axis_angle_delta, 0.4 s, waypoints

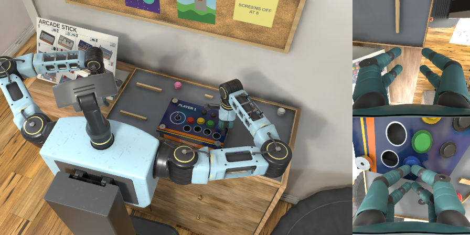R 420 -321 95, 0 0 -100, 98 18 1, 0, tips 18 -8 132, 19 7 131, -19 7 132, -19 -7 132. L 382 178 161, 0 0 -100, -100 0 0, 34, tips 18 25 131, 19 -25 131, -19 -25 131, -19 25 131. Base. Camera -392 -354 1227, 57 17 -81, 26 -96 -1

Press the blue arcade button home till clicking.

right position: 0.0 0.0 -0.7; rotation: -0.78 0.63 -0.01 0.4; thumb: 0.0 1.1 -0.5; index: 0.0 -1.6 -0.8; middle: 0.0 -1.7 -0.9; ring: 0.0 1.6 -0.8
left position: 0.1 0.0 0.0; rotation: -0.13 0.99 -0.11 0.1; index: 0.0 0.0 0.0; middle: 0.0 0.0 0.0; ring: 0.0 0.0 0.0
base: 0.0 0.0 0.0
